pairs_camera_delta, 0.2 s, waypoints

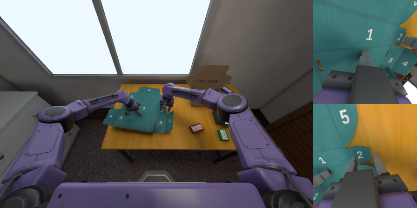R 66 39 807, -7 61 79, 98 17 -5, 50. L -121 74 808, 50 59 63, 85 -21 -48, 0. Base. Head 0 52. Camera 1456, 0 -62 -79

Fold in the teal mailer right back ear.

R: position x=-2 y=+15 z=+22 rotation rx=-0.2 ry=+0.0 rz=+0.0 | L: position x=+0 y=+5 z=+9 rotation rx=-0.1 ry=-0.6 rz=+0.4 grip=+1 | base forward=+0 left=+0 turn_left=+0.0
